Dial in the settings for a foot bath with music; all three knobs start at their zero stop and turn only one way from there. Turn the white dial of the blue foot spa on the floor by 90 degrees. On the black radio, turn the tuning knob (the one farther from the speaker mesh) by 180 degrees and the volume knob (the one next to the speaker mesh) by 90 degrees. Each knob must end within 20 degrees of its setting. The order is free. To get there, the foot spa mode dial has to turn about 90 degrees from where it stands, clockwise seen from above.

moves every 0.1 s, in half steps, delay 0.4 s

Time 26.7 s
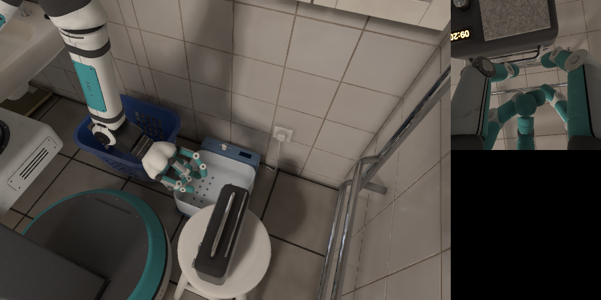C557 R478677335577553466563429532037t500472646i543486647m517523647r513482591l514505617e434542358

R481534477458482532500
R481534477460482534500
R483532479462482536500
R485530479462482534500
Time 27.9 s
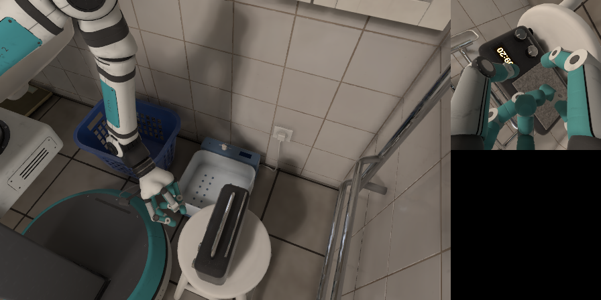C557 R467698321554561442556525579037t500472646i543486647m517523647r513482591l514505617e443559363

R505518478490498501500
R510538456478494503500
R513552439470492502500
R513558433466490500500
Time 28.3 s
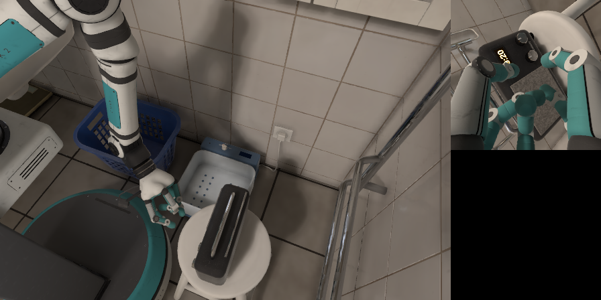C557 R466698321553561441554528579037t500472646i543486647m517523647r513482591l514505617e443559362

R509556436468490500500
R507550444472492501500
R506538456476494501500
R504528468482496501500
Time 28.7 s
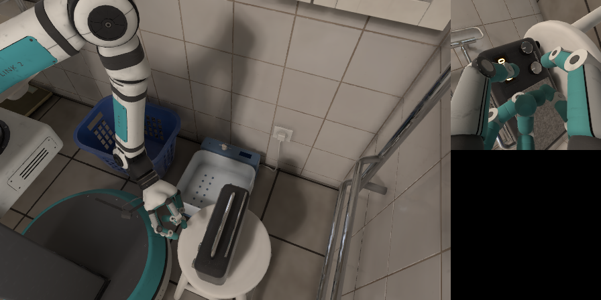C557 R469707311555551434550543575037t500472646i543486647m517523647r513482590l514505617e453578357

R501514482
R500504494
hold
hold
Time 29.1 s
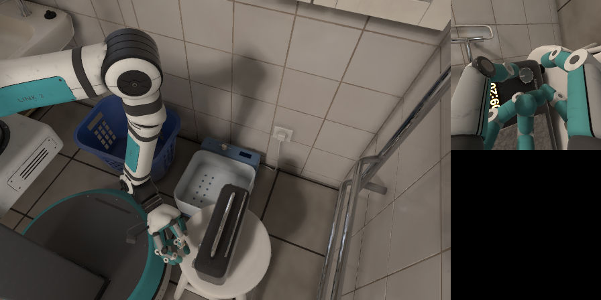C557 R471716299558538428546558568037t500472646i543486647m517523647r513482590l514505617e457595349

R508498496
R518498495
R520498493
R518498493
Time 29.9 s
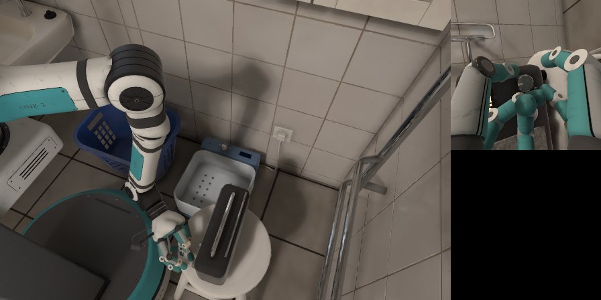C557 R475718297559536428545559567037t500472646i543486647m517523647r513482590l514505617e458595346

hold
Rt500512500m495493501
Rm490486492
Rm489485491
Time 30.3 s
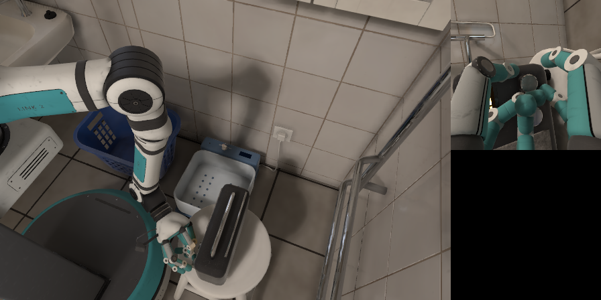C557 R477717296559536428546559567037t500472646i543486647m517523647r513482590l514505617e458595345

Rt500504500m489485490
Rt500506499m490485490
Rt500508498
Rt500511496
Rt500513494
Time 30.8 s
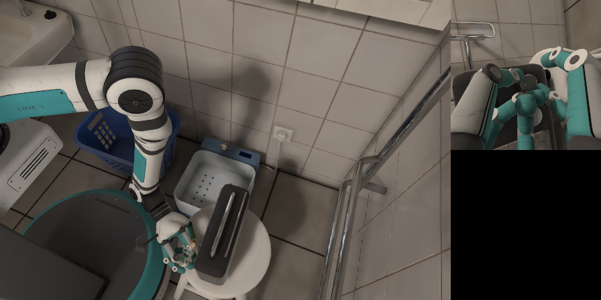C557 R477718296559537428545559567025t500481647i543486647m512517645r513482590l514505617e458595345

Rt500515492
Rt500516490
hold
hold
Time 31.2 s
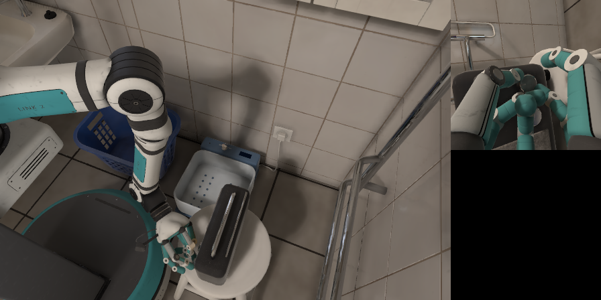C557 R477718296558536427546559566024t500482648i543486647m511517645r513482590l514505617e458595345

hold
R500498500512498495500
R500496498526498491500
R500494496543500486500
R500494496555500481500
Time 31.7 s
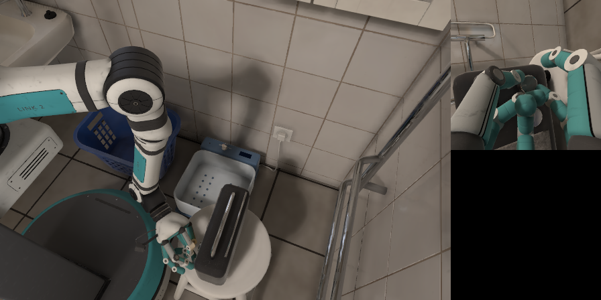C557 R477718296558536427546559566023t500484647i543486647m511518645r513482590l514505617e458595345

R498494494561500479500
R498494494563500479500
R498494494565500479500
R498494494563500479500
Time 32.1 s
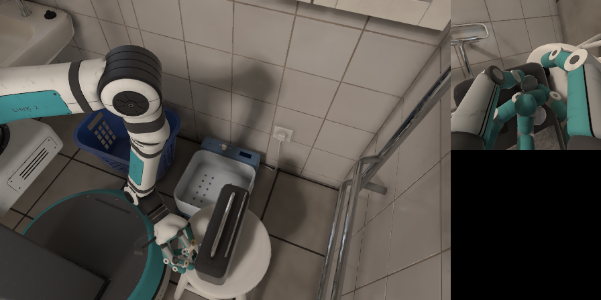C557 R477717295562547437549538578024t500484647i543486647m512518645r513482590l514505617e459587334

R498496492563498479500
R496498494563498479500
R496498494563498479500
R496500494561498479500
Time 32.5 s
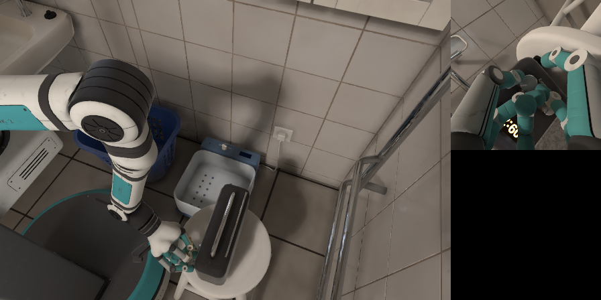C557 R476717295570561463552491585024t500483647i543486647m512518645r513482590l514505617e456580311

R496500494561500479500
R496500494559500479500
R496502496549498482500
R496500498535498488500
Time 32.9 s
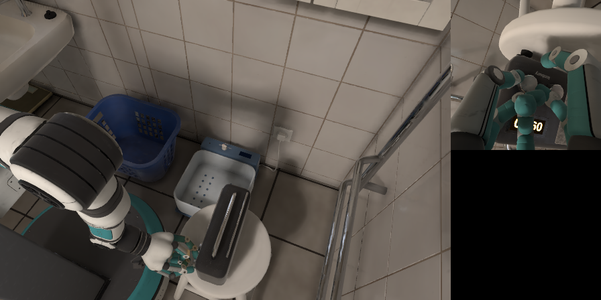C557 R476717294580559492547446570024t500484647i543486647m511518645r513482590l514505617e446582285

R498498500518498495500
R498498500
R498498500500500498500
hold
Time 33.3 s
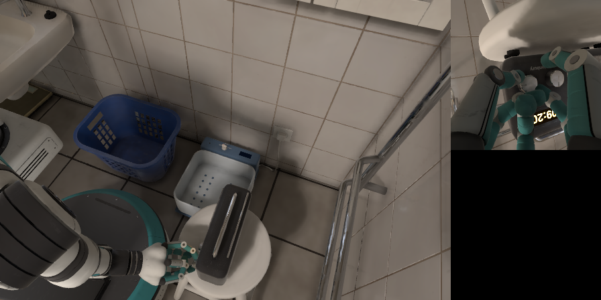C557 R476717293587547513538418542024t500484647i543486647m512518645r513482590l514505617e437589270

hold
R500496500t500489500m501501499
Rt500488497m505507499
Rt500488497
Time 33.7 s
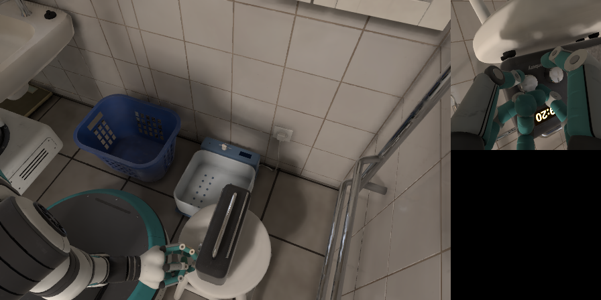C557 R476718293588545516536415538024t500484647i543486647m512518646r513482590l514505617e436590269

Rt500489499m505508500
Rt500497502m502502501
Rt500501502m500499502
Rt500504502
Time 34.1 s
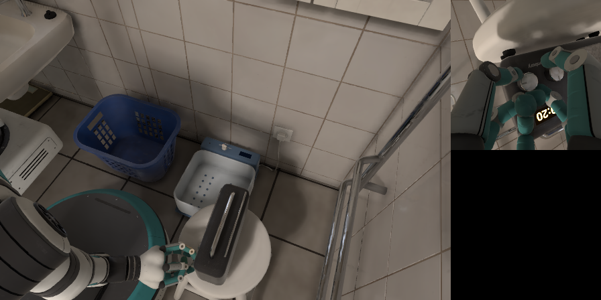C557 R476717293588544516536415538032t500474645i543486647m514521644r513482590l514505617e436590269

hold
hold
hold
hold
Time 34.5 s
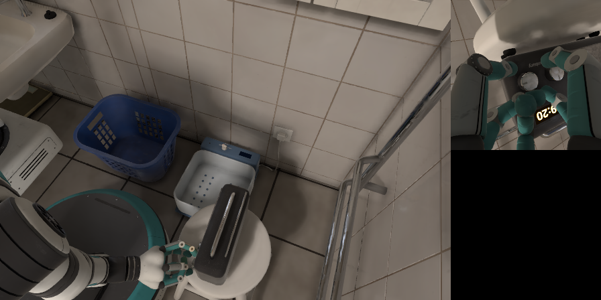C557 R476717293588544516536415538039t500470646i543486647m517524646r513482590l514505617e436590269

R500498504
R502498504
hold
R500500500
hold
R498498502496500502500
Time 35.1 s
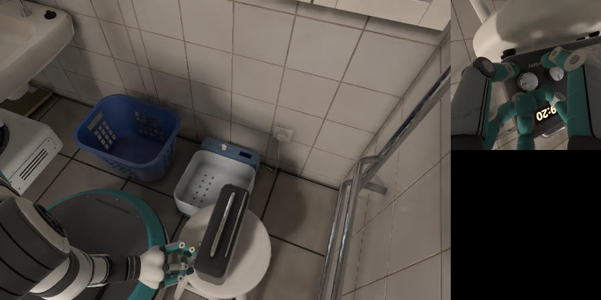C557 R476717294588545516536415538037t500471647i543486647m516523646r513482590l514505617e436590270

R488496507486500505500
R479496511472500509500
R481496513451500516500
R487496513435500521500
R495496514427500524500
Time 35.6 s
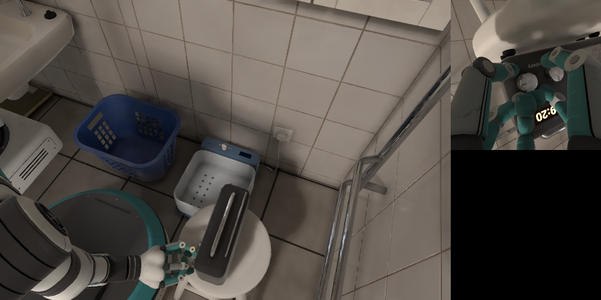C557 R476717293588546515537416540036t500471647i543486647m516523646r513482590l514505617e437589271

R501496512427500524500
R501498510427502524500
R501498510425502522500
R503500510425502522500
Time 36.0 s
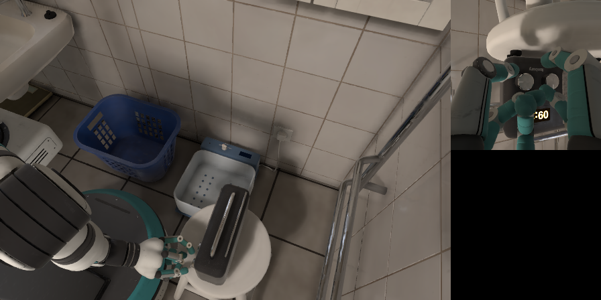C557 R472717295581558494546443568036t500472647i543486647m516523646r513482590l514505617e448582288

R503502510427502524500
R506504508427502524500
R512504507429502522500
R518504503443502517500
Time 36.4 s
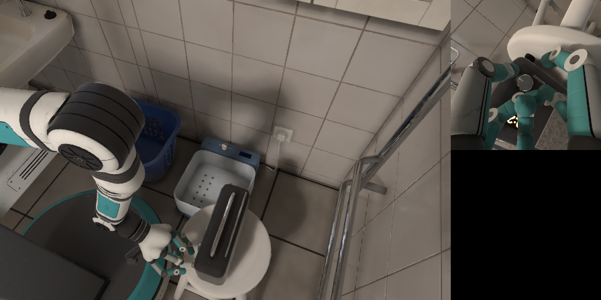C557 R472717296570560461551496586036t500472647i543486647m516523646r513482590l514505617e458583320

R522502497459502512500
R516502497478502507500
hold
hold
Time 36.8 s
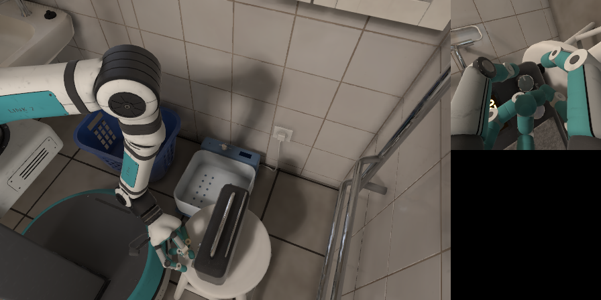C557 R474717297561543434547548574036t500472647i543486647m516523646r513482590l515505617e458592343

hold
hold
hold
R500498498
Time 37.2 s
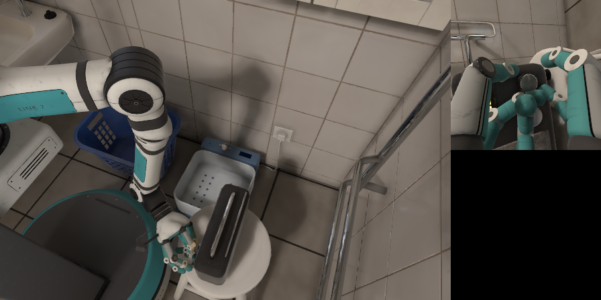C557 R477718296559536427546559566036t500472647i543486647m516523646r513482590l515505617e458595345

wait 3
Rt500512500m495493501
Rm490485492
Rm489485491
R498498498t500504499m490485490
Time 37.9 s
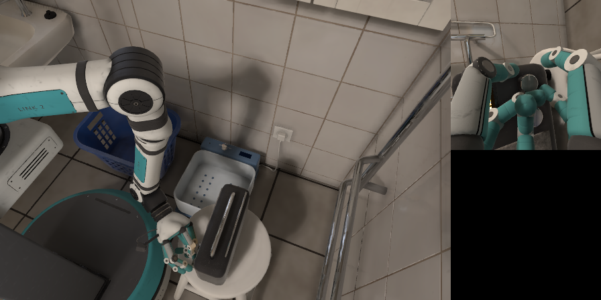C557 R477718296559536427546559566036t500472647i543486647m516523646r513482590l515505617e458595345

Rt500507498m490485490
Rt500510496m491485490
Rt500513494
Rt500514492
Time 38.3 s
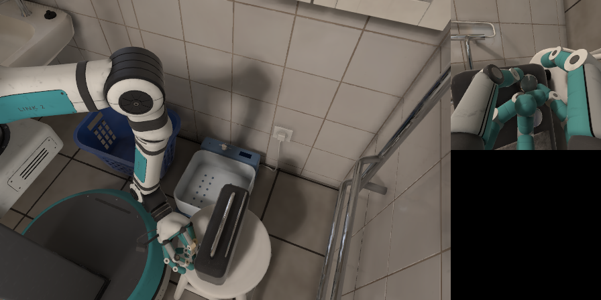C557 R477718296559536427546559566025t500481648i543486647m511517645r513482590l515505617e458595345

Rt500516490
Rt500517489
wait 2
R500496502512498497500
R500494500526498491500
R498494498543500484500
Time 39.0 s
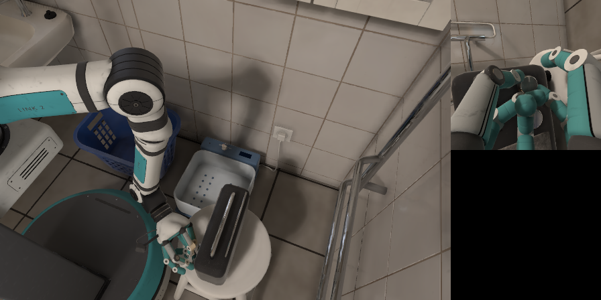C557 R477718296559536427546559566024t500483647i543486647m511518645r513482590l515505617e458595344

R498492498557500481500
R498494496563500481500
R498494494563500479500
R496494494563500479500
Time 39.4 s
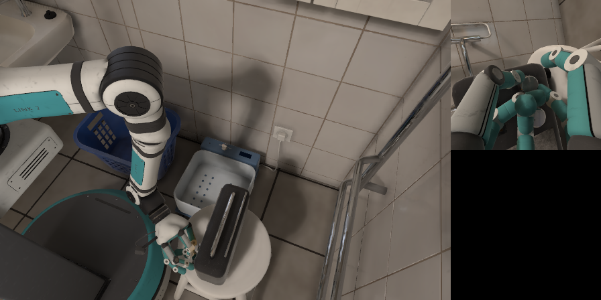C557 R477717295561545435549543576024t500484646i543486647m513518645r513482590l515505617e459590338

R496494494563500479500
R498496494561498479500
R496498494561498479500
R496498494563498479500t500499501
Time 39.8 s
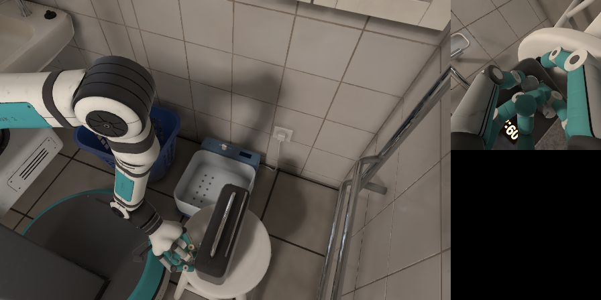C557 R477717295569560460552497585024t500484646i543486647m514518645r513482590l515505617e457581317

R496500494563498479500t500499502
R496500494563500479500t500499502
R496500492559500479500t500505499
R494502494547498484500t500511495
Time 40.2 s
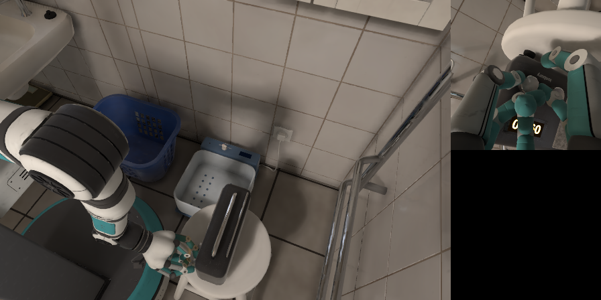C557 R477717294579560488548451573024t500483646i543486647m513518645r513482590l515505617e449581291

R496504496535498488500t500516491
R498502498518498493500
Rt500506496
R498498500t500509494
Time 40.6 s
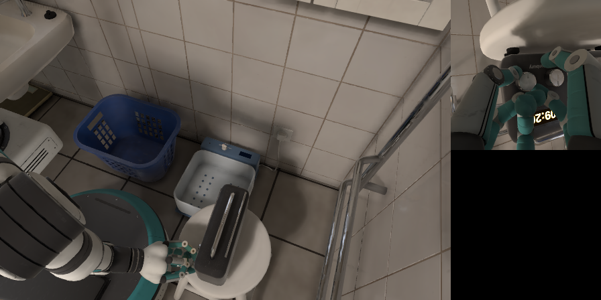C557 R476717294587548511539420545024t500478650i543486647m509514643r513482590l515505617e439587273

Rt500513492
Rt500518490
Rt500506494m502502498
Rt500488497m505507499
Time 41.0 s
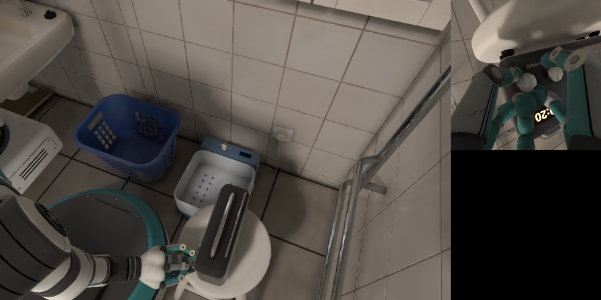C557 R476717293588544516536415538024t500479648i543486647m509514643r513482590l515505617e436590269

Rt500488496m505507499
Rt500485498m505507499
Rt500495502m506507502
Rt500502503m503503504
Rt500505503m501499503
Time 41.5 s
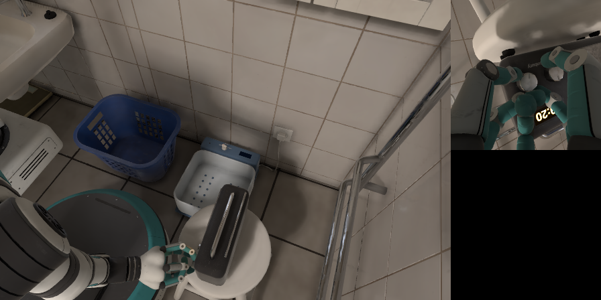C557 R476717293588544516536415538033t500472644i543486647m513520642r513482590l515505617e436590269

Rt500505501m500498503
hold
hold
hold
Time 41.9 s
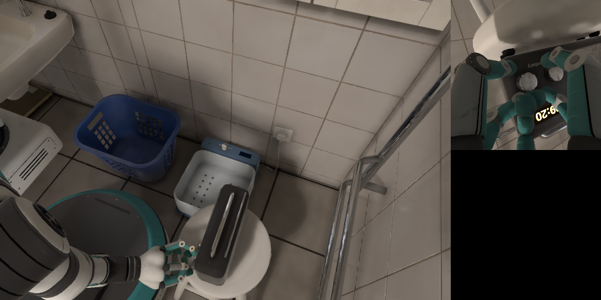C557 R476717293588544516536415539040t500469646i543486647m517525645r513482590l515505617e436590269

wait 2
R500500504
hold
R500498502
hold
R498498502498502502500
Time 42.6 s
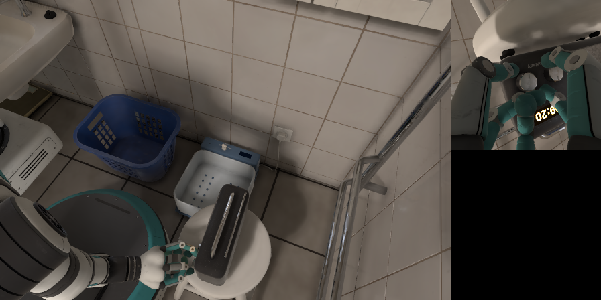C557 R476717293588544516536415539037t500471647i543486647m517524647r513482590l515505617e436590270

R490498507486502505500
R481496515472500509500
R485496523453500516500
R493496528437500521500
R501496528433500523500
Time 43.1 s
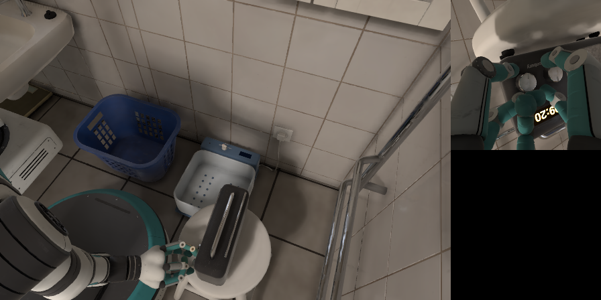C557 R476717293588546514537416540037t500471647i543486647m517524647r513482590l515505617e437589271

R505496526435502521500
R507496526435502521500
R507498524433502521500
R509500524433502521500
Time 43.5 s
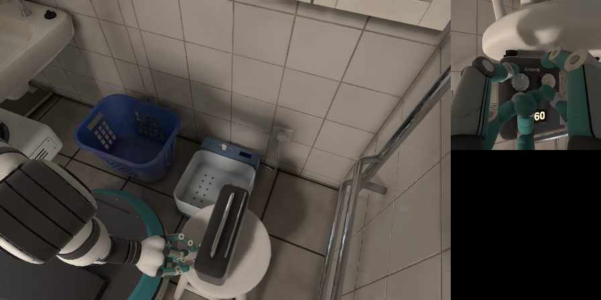C557 R473717298581558495546442568037t500471647i543486647m517523647r513482590l515505617e450583291

R509500526433502521500
R511500527431502521500
R513504525429504522500
R519504519437504519500
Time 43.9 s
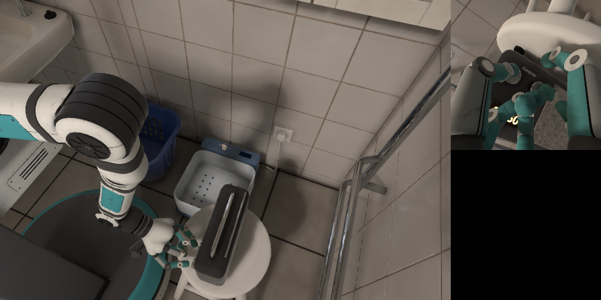C557 R475717302572561465551488585037t500471647i543486647m517523647r513482590l515505617e458582325

R525504511453502516500
R522504503471502511500
R512502501
R502498500498500500500
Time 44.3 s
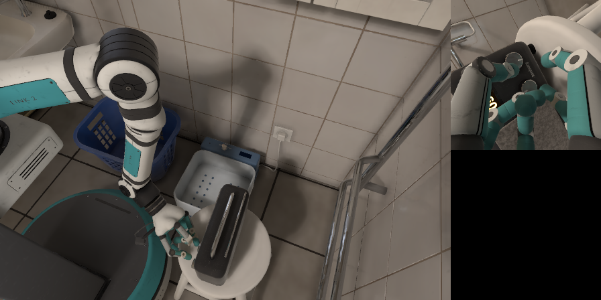C557 R477717306562546437550539577037t500471647i543486647m517523647r513482590l515505617e456590352

hold
hold
hold
hold
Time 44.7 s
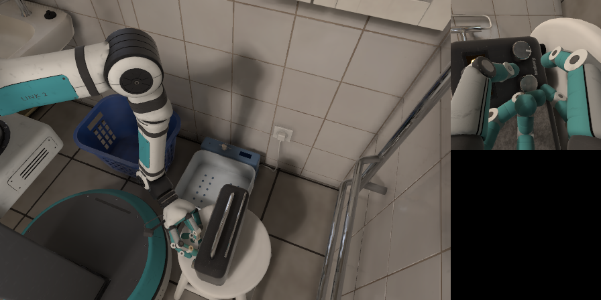C557 R481718307559538429548555569037t500471647i543486647m517523647r513482590l515505617e455593355

R498498498
hold
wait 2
Rt500512500m495493501
Rm490486493
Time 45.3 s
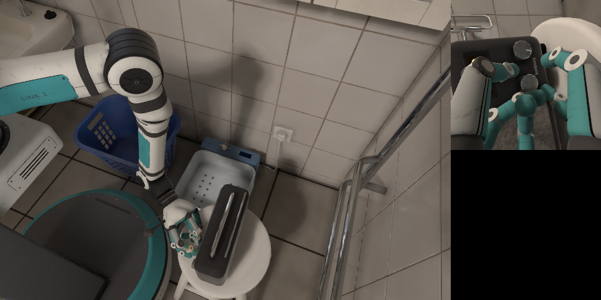C557 R481718307559538429548555569037t500471647i543486647m517523647r513482590l515505617e455593355

Rm489485491
Rt500504500m489485490
Rt500506499m490486490
Rt500509497m490486490
Rt500512495
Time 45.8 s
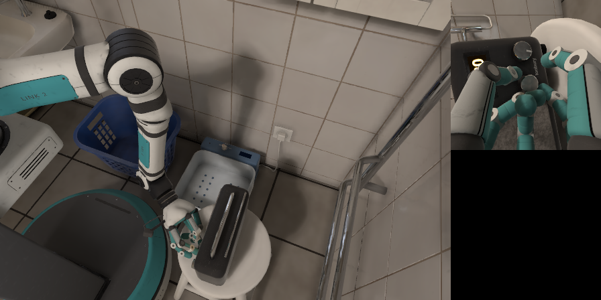C557 R481718307559538429548555569026t500481647i543486647m513517646r513482590l515505617e455593355

Rt500513492m491486490
Rt500514490
Rt500515489
hold
hold
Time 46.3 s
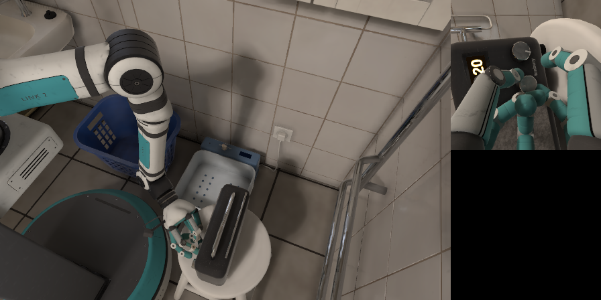C557 R481718306559538429548555569024t500482648i543486647m511517645r513482590l515505617e455593355

R500496500512500495500
R498494500526500491500
R498492498543500486500
R498492496555500481500
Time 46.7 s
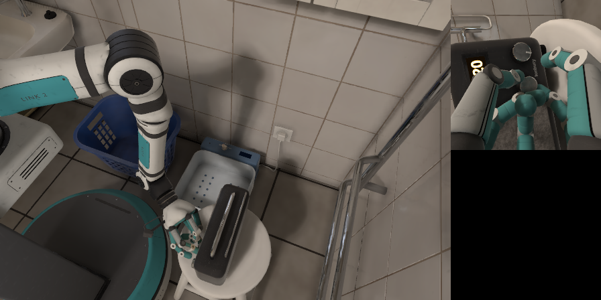C557 R481718306559538429548555569023t500483646i543486647m511517644r513482590l515505617e456593355

R498492494561500479500
R496494494561500479500
R496494494563500479500
R496496494563500479500
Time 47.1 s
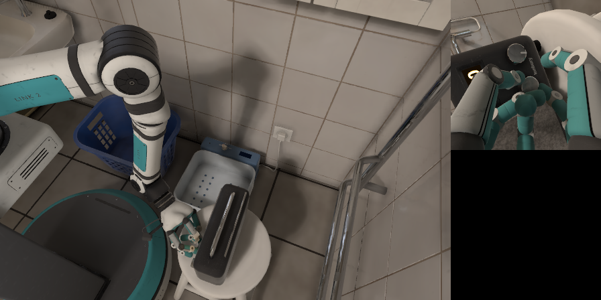C557 R480717306564551442552527581024t500485645i543486647m515517645r513482590l515505617e457585346

R496496492563498479500
R494498492563498479500
R494498492563500479500
R494500494561500479500
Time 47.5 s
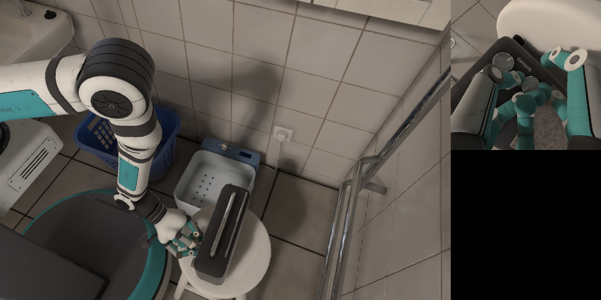C557 R480717305572561468553480582024t500485645i543486647m515518646r513482590l515505617e458580324

R494500494561498479500
R494502494561498479500
R494500494549498482500
R496500496535498488500
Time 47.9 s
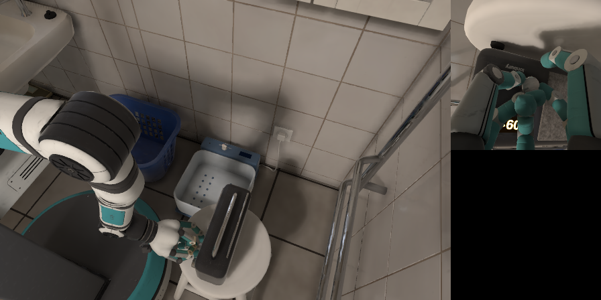C557 R480717305582557496547438563024t500485645i543486647m515518646r513482590l515505617e453583298

R498500498518500495500
R498498498504500498500
hold
hold
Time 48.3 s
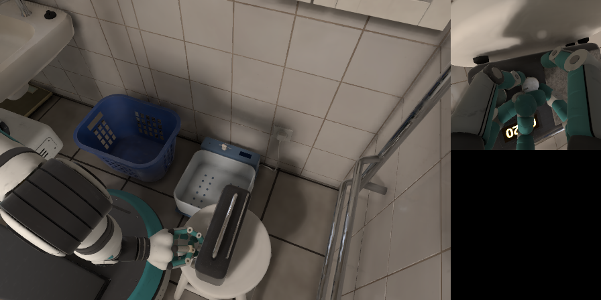C557 R480717304588545516537414535024t500485645i543486647m513519645r513482590l515505617e445591281

Rt500491500m500500498
Rt500487498m505507499
Rt500488497
Rt500488496m504510500
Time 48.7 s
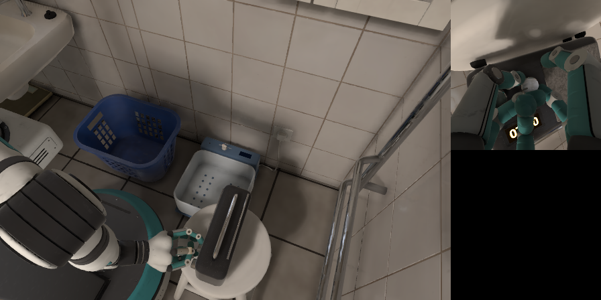C557 R480717304588544517536413533024t500485645i543486647m513519645r513482590l515505617e444591280

Rt500497502m502505502
Rt500502503m501502503
Rt500505503m498497502
R500500502t500504501m496493502
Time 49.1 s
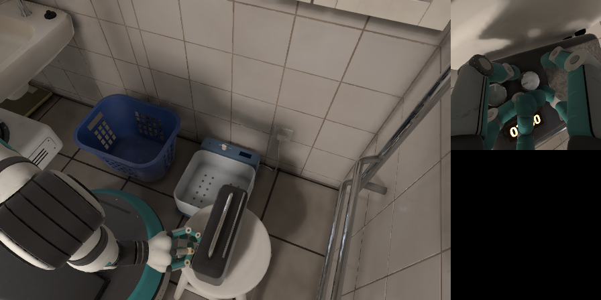C557 R480717304588543517536413533038t500470642i543486647m517524644r513482590l515505617e444591279

Rm495492501
Rm495493500
Rm496497498
Rm499503498
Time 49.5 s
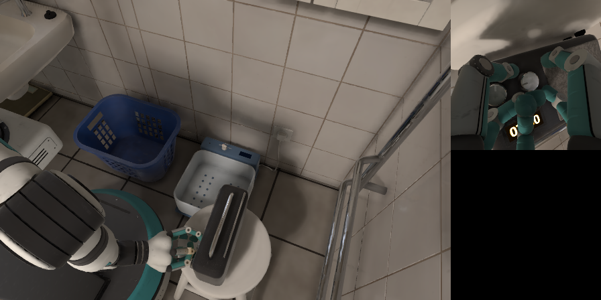C557 R480717304588544517536413534036t500472645i543486647m517524647r513482590l515505617e444591280

Rm503508499
Rt500500501m504505500
Rt500499501
Rm502500501
